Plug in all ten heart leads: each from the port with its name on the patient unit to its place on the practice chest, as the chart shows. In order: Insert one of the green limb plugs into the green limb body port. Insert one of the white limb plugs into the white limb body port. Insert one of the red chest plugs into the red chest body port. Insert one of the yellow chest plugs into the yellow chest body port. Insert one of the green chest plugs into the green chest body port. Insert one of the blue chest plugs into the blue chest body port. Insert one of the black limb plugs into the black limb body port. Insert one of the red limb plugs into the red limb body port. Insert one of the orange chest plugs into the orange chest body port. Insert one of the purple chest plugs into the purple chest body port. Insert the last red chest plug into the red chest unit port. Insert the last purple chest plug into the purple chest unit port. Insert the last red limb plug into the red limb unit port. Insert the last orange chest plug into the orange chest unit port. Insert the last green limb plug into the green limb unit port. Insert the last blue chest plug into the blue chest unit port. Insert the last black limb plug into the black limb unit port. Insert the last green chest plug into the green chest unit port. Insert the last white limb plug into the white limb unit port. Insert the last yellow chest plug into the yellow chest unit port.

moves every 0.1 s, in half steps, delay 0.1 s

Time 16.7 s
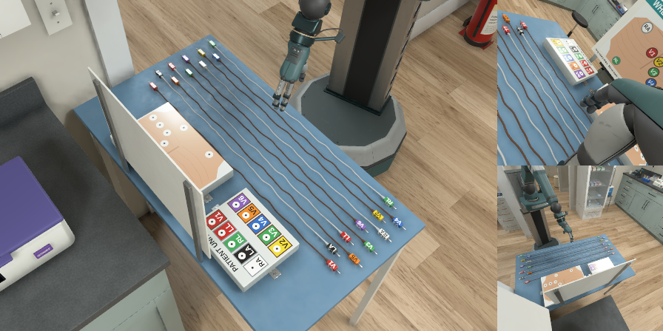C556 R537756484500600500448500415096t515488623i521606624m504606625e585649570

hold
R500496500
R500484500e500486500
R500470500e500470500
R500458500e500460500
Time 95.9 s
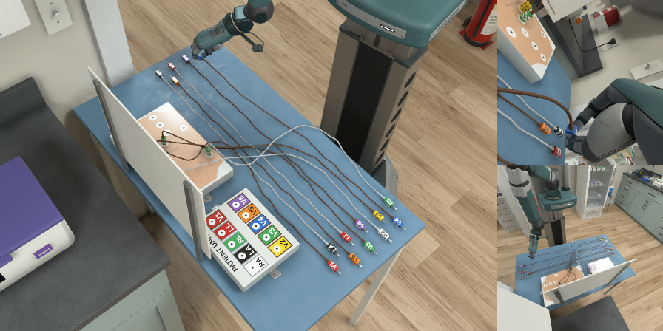C556 R471767526463591520412473460001t515535623i517558625m507545564e517638533

R467474387443520487500
R472476386444520485500
R475480385445522484500
R477486386443524483500t504515495m500500499
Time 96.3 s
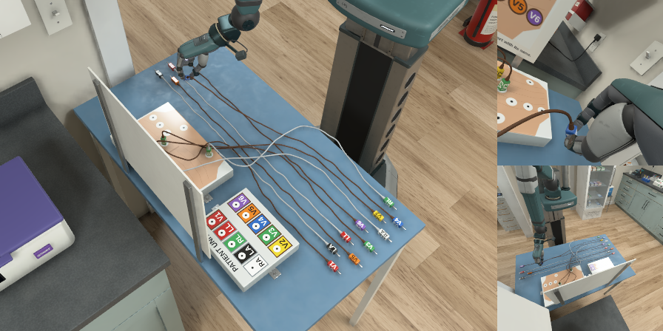C556 R464761498475595480404472491001t515535623i517558625m507545564e522634520

R472500390442528480500
R463518401443530478500
R452548432454530480500
R449572465465528484500
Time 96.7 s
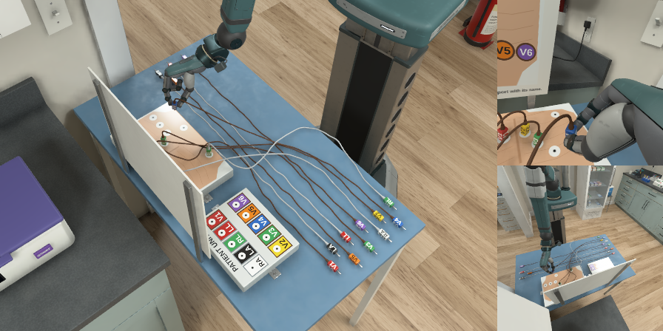C556 R457763477481585451402488517001t516535624i517558625m507545563e522638512

R466570487479518492500
R489554498
R500528504
hold
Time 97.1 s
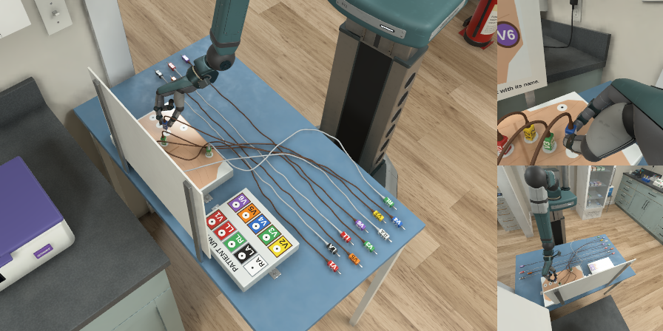C556 R451777474480579442404496528001t517535624i517558625m507545563e516653509

R500502504
hold
hold
hold
hold
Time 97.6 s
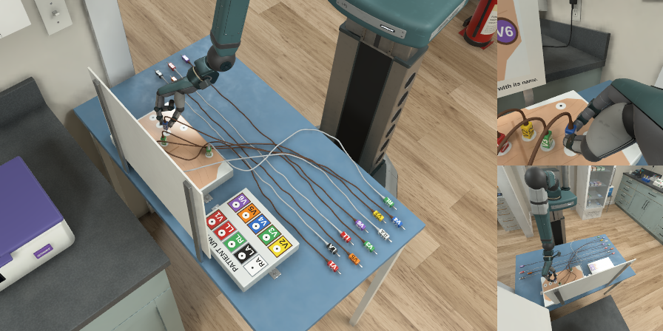C556 R451777474479579442404496528001t517535624i517558625m507545563e515655509

R500502500
R500506500498502499500
R500510500497502498500
R500512500498502499500
R500510500
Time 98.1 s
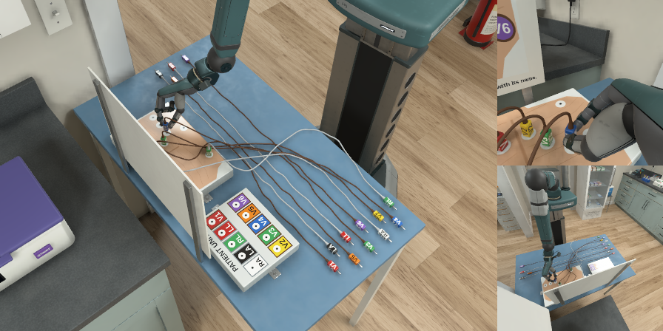C556 R451779474480579442404497529001t517535624i517558625m507545563e515656509

R500508500
hold
hold
Rt501518493i502482493
